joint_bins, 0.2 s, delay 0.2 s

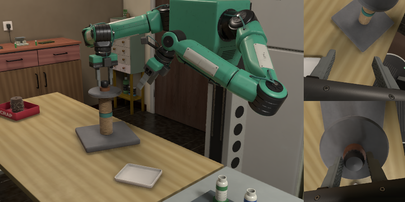R joints 75 30 -75 106 -100 101 166, 541 -90 259, -1 0 -100, -100 5 1, 42. L joints 47 49 -44 131 -107 81 4, 480 133 297, 24 -50 -83, -90 -44 1, 67. Torso joints 734. Base. Camera 1204 1216 659, -54 -78 -32, -82 57 0

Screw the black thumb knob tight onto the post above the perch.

131 128 124 127 131 125 45 98 128 128 128 128 128 128 128 156 128 128 128 128
